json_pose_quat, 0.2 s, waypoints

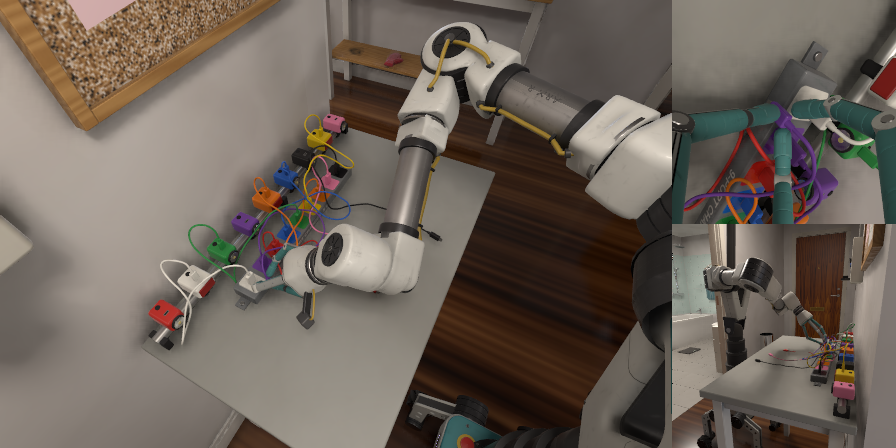R 592 -45 38, 66 -1 -76, 76 -1 66, 14, tips 0 -11 199, 13 6 200, -13 6 200. Base. Camera 277 201 681, 32 -53 -79, -88 -47 -4
{"arm": {"position": [0.592, -0.045, 0.038], "rotation": [0.249, 0.665, 0.660, 0.246], "gripper": 0.014, "thumb": [0.000, -0.011, 0.199], "index": [0.013, 0.006, 0.200], "middle": [-0.013, 0.006, 0.200]}, "base": [0.000, 0.000, 0.000]}

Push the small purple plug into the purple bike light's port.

{"arm": {"position": [0.601, -0.046, 0.041], "rotation": [0.223, 0.674, 0.669, 0.222], "gripper": 0.020, "thumb": [0.000, -0.015, 0.198], "index": [0.016, 0.008, 0.200], "middle": [-0.015, 0.009, 0.200]}}
